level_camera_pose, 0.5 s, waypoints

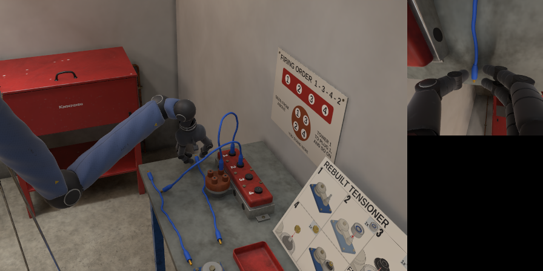R -25 958 1354, 14 94 32, -97 20 -17, 24, tips 0 -23 177, 15 23 178, -15 24 178. Base. Camera 1865, 0 54 84, 100 -1 0
R494739589514594532403520483024t500500500i500500500m500500500 B500500500

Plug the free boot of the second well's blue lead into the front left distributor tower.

R494739589514594532403520483010t500506500i500495500m500495500
